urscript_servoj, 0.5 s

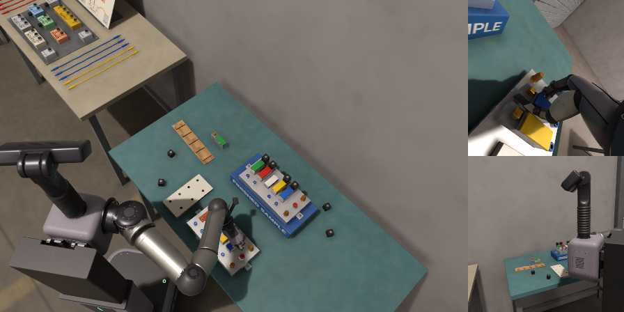R joints 84 130 76 129 -127 -99 134, 133 -505 914, 0 -2 -100, -67 -74 1, 20, tips 12 22 104, 19 54 105, 5 54 104, -8 36 47. Torso joints 794. Base. Camera -321 -515 2323, 51 5 -86, 15 -99 4
servoj([1.4578, 2.2659, 1.3317, 2.2438, -2.2092, -1.7197, 2.3354])
rq_move(193)
set_thumb([0.012, 0.022, 0.104])
set_index([0.019, 0.054, 0.105])
set_middle([0.005, 0.054, 0.104])
set_ring([-0.008, 0.036, 0.047])
set_torso([0.794])
set_base([0.000, 0.000, 0.0000])

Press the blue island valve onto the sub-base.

servoj([1.4577, 2.2778, 1.3588, 2.2556, -2.1911, -1.7383, 2.3190])
rq_move(240)
set_thumb([0.017, 0.055, 0.089])
set_index([0.018, 0.035, 0.098])
set_middle([0.004, 0.039, 0.098])
set_base([0.000, 0.000, -0.0004])
